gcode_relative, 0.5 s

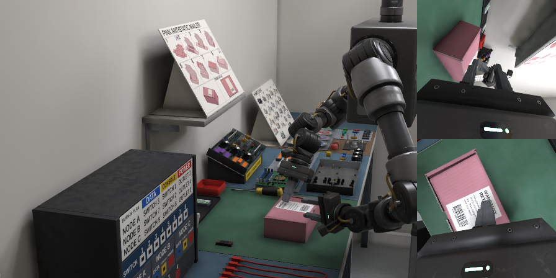R 351 6 91, 19 50 -84, 97 -22 9, 0. L 241 154 129, 87 -47 -16, 18 0 98, 37. Base. Camera -169 1807 814, 39 -88 -27, -91 -40 -1

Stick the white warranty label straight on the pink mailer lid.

T1 G91 G1 X-30.4 Y-2.0 Z-9.9
T2 G91 G1 X8.6 Y59.6 Z22.6 A-0.1 B0.5 C0.0 S39.9
